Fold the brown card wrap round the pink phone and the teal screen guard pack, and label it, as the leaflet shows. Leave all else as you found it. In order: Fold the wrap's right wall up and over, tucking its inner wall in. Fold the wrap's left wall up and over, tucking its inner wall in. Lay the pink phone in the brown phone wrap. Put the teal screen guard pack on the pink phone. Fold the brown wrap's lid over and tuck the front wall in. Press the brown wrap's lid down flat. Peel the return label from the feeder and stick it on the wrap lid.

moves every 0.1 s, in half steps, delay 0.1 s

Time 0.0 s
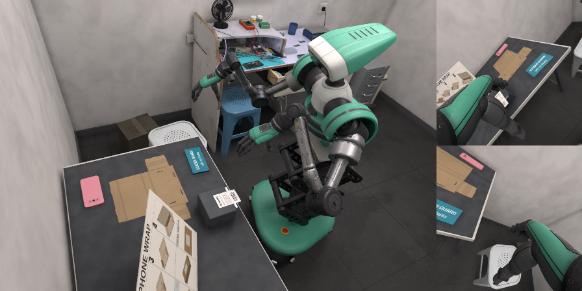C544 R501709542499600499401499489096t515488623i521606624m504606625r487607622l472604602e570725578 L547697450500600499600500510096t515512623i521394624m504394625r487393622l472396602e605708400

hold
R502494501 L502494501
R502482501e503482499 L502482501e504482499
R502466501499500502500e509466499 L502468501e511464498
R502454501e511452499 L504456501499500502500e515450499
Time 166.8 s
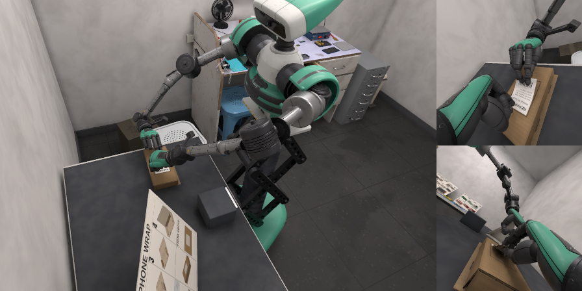C544 R453736471534557426524418448000t516542624i524553626m506553624r490543556l478542551e478673551 L455736454495598517594511468000t521456580i517452625m506457574r490460566l478461559e536641400

L501516503
L500510500
Rt502509497 L500508500
hold
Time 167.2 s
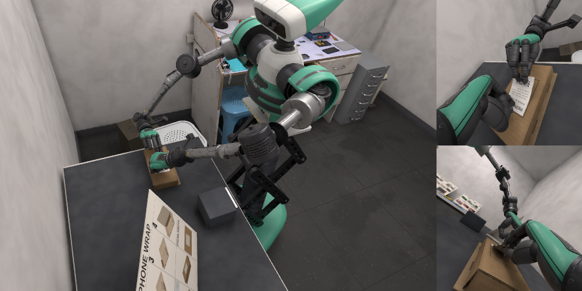C544 R453736471534557425524418448000t515542624i524553626m506553624r490543556l478542551e478673551 L455739454494598517594511468000t521456580i517453624m506457574r490460566l478461559e536643400

L503506499
hold
hold
Rt501504499i499497499m500498499
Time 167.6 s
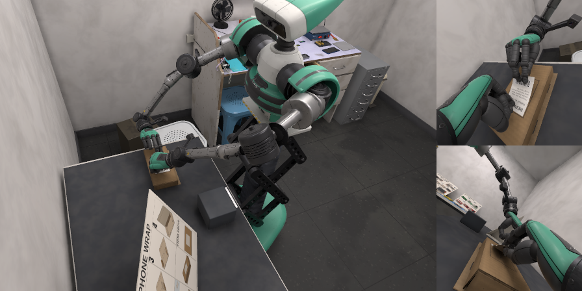C544 R453736471534557425524418448000t515542624i524553626m506553624r490543556l478542551e478673551 L455739454494598517594511468000t521456580i517453624m506457574r490460566l478461559e536644400

Rt501500500i500499500m500499500 Li500498501
Rt500499500i500501500m500501500
Rt500498500i500502500m500502500 Li500497501
Rt500498500i500503500m500503500 Li499497501
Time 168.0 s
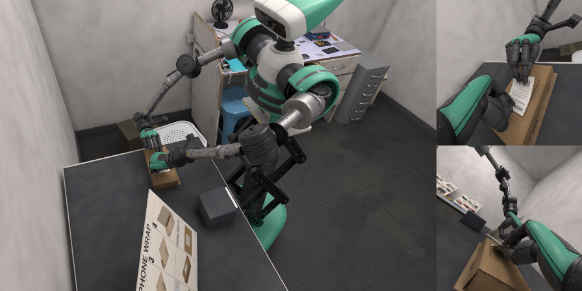C544 R453736471534557425524418448000t515540624i524554626m506554624r490543556l478542551e478673551 L455739454494598517594511468000t521456580i518453624m506457574r490460566l478461559e536644400

Rt500497500i500503500m500503500
Rt500492500i500507500m500506500r500498504l500499503
Rt500492500 Li499496501
Rt500492500m500504501r500498507l501498506
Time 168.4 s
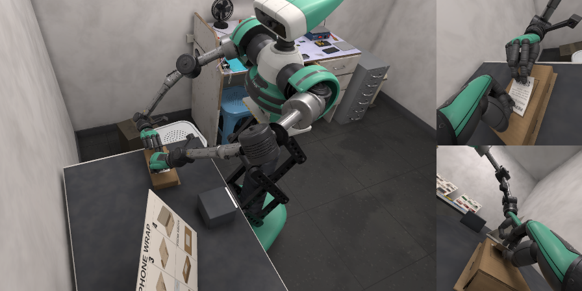C544 R453736471534557425524418448011t515534624i524560626m506559624r490542558l478541553e478673551 L455739454494598517594511468000t521456580i517453624m506457574r490460566l478461559e536644400

Rr500500504l500499503
Rt501497500r500500504 Li499495501
Rr500500502l500500502
R495500507r500500502
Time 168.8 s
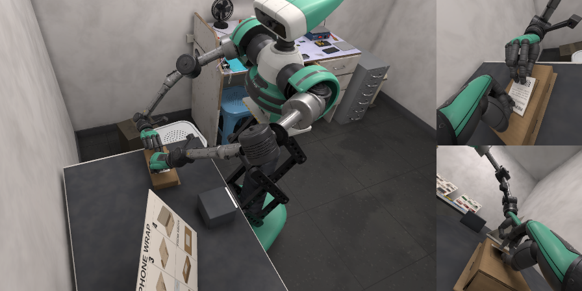C544 R453736471534557425524418448017t515529624i524562626m506561625r490541563l478540556e478673551 L455739454494598517594511468000t521456580i517454624m506457574r490460566l478461559e536644400

R492500516t500501500r500500502 Li499494502
R488498528l501500502
R486494533t500502500r500499501 Li499495502
R484486539r500499501 Li499498501
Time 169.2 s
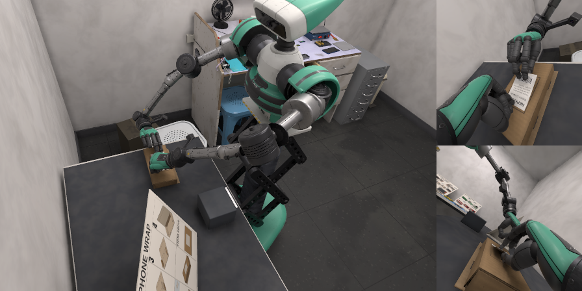C544 R451735476534557425524418448016t515530624i524562626m506561625r490541565l479540559e478673553 L455739454494598517594511468000t521456580i517449626m506457574r490460566l478461559e536644400

R482478547t500502500 Li499500500
R479466554 Li500501500
R477454562 Li500499500
R472442569 Li500501500
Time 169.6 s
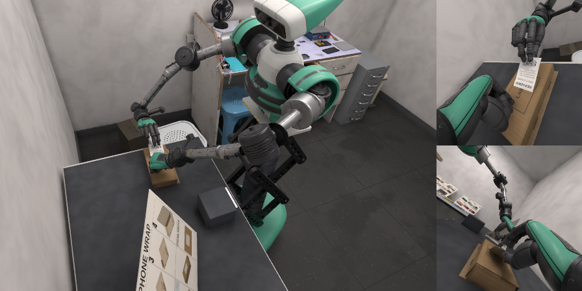C544 R447728487534557425524418448014t515532624i524562626m506561625r490540566l479540559e476667563 L455739454494598517594511468000t521456580i517448626m506457574r490460566l478461559e536644400

R469434576 Li499500500
R477446562501498498500 Li499500500
R490474530 Li500501500
Li500503499
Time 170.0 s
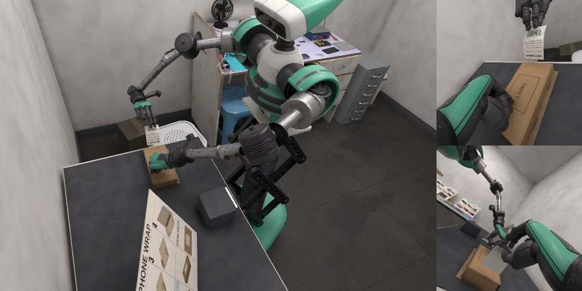C544 R442718499534558426524418448014t515532624i524562626m506561625r490540566l479540559e475660572 L455739454494598517594511468000t521456580i517448626m506457574r490460566l478461559e536644400

Li501504499
hold
hold
Li500505498
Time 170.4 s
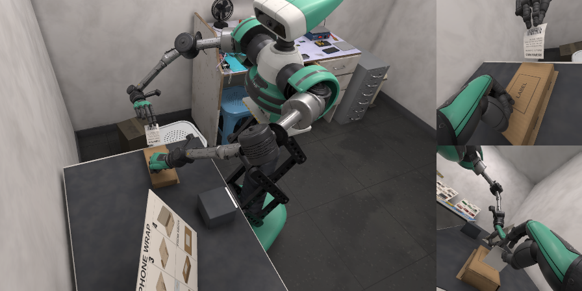C544 R442718499535557426524418448014t515532624i524562626m506561625r490540566l479540559e475660572 L455739454494598517594511468000t521456580i517450625m506457574r490460566l478461559e536644400

hold
Li500504499
hold
hold
